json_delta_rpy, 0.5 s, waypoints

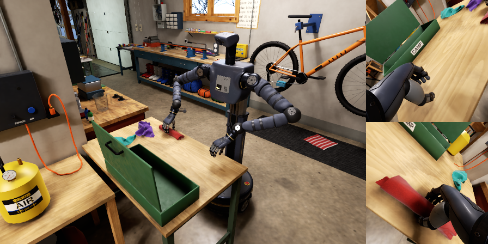R 399 -291 24, 0 0 -100, 99 13 0, 49, tips 15 15 124, 21 79 126, 4 79 126, -13 80 121, -28 82 109. L 422 213 67, 11 -10 -99, -88 46 -14, 36, tips 14 -21 125, 21 -72 125, 4 -72 125, -13 -73 121, -27 -75 109. Base. Camera 1371 953 926, -59 -66 -46, -74 68 -2

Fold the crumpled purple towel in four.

{"right": {"position": {"x": 6.1, "y": -7.9, "z": 56.2}, "rotation": {"roll": 0.1, "pitch": -0.3, "yaw": -5.0}, "grip": 0.55, "thumb": {"thumb_x": 0.0, "thumb_y": -1.5, "thumb_z": 0.0}, "index": {"index_x": 0.0, "index_y": 1.5, "index_z": 0.0}, "middle": {"middle_x": 0.0, "middle_y": 0.7, "middle_z": 0.0}, "ring": {"ring_x": 0.0, "ring_y": 1.5, "ring_z": 0.0}, "little": {"little_x": 0.0, "little_y": 1.1, "little_z": 0.0}}, "left": {"position": {"x": 0.0, "y": -0.1, "z": 0.0}, "thumb": {"thumb_x": 0.2, "thumb_y": -0.6, "thumb_z": 0.0}, "index": {"index_x": 0.0, "index_y": -0.1, "index_z": 0.0}, "middle": {"middle_x": 0.0, "middle_y": -0.1, "middle_z": 0.0}, "ring": {"ring_x": 0.1, "ring_y": 0.8, "ring_z": -0.1}, "little": {"little_x": 0.1, "little_y": -0.2, "little_z": 0.0}}}
